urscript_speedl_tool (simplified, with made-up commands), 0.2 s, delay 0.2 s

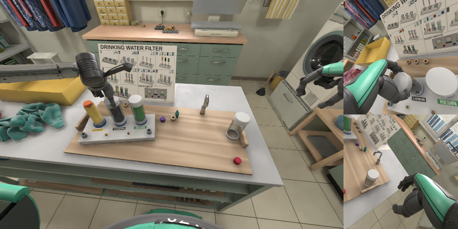R 428 262 309, -1 100 2, -39 -2 92, 44, tips 15 17 124, 24 76 125, 7 76 126, -10 40 66, -21 39 60. L -254 366 414, 0 100 -1, 51 -1 -86, 49, tips 16 -13 125, 24 -77 125, 6 -78 125, -10 -42 57, -22 -42 51. Base. Head 7 45. Camera 1393, 0 74 68, 100 1 0

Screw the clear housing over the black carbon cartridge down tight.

right: speedl(in_tool([0.000, 0.000, 0.000, 0.00, 0.00, 0.00]), a=5)
right: rq_move(136)
right: set_thumb([0.000, 0.000, 0.000])
right: set_index([0.000, 0.000, 0.000])
right: set_middle([0.000, 0.000, 0.000])
right: set_ring([0.000, 0.000, 0.000])
right: set_little([0.000, 0.000, 0.000])
left: speedl(in_tool([0.004, 0.000, 0.001, -0.04, 0.00, 1.68]), a=5)
left: rq_move(165)
left: set_thumb([0.000, 0.000, 0.000])
left: set_index([0.000, 0.000, 0.000])
left: set_middle([0.000, 0.000, 0.000])
left: set_ring([0.000, 0.000, 0.000])
left: set_little([0.000, 0.000, 0.000])
set_base([0.000, 0.000, 0.00])
set_head([0.00, 0.00])
